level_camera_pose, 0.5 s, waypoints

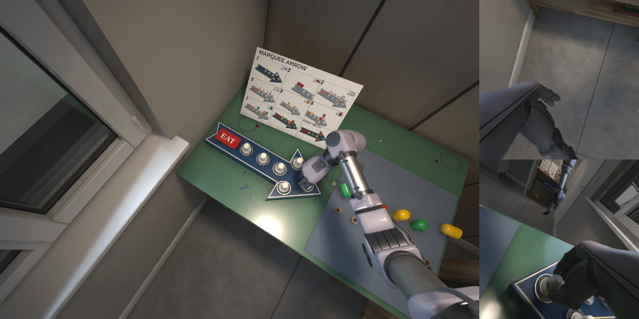R 265 842 239, 0 100 1, -83 0 -57, 22, tips 15 29 124, 22 66 125, 5 65 125, -11 40 65, -27 38 59. L -160 1074 -439, 30 61 -73, 20 -79 -58, 96, tips 15 12 123, 26 -105 124, 5 -106 125, -16 -106 122, -40 -102 103. Base. Camera 1734, 0 93 36, 100 0 0
R566710310500600501417500443022t500500500i500500500m500500500r500500500l500500500 L460768140530561427520421442096t500500500i500500500m500500500r500500500l500500500 B500500500

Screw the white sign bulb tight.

R566711309500600499406501534003t501515495i499493498m500493497r500500495l500500495 L461768140530561426519421442096
